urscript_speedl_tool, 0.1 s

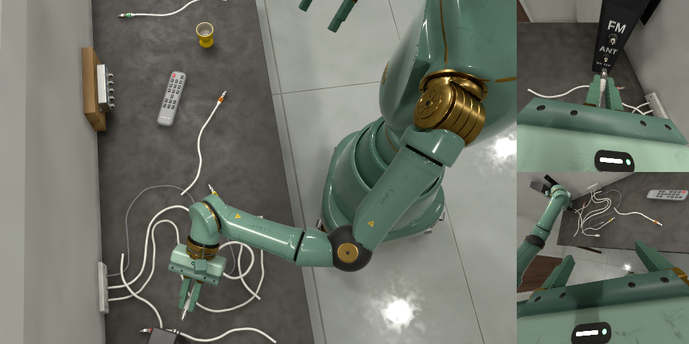R 143 1004 757, -47 62 -62, -46 43 78, 110. L -142 1212 160, -25 58 -78, -95 -2 30, 11. Camera 2188, 1 93 36, 100 -1 0

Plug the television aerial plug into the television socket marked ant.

speedl(in_tool([0.000, 0.000, 0.000, 0.00, 0.00, 0.00]), a=5) # right
rq_move(0) # right
speedl(in_tool([0.000, 0.000, 0.000, 0.00, 0.00, 0.00]), a=5) # left
rq_move(255) # left
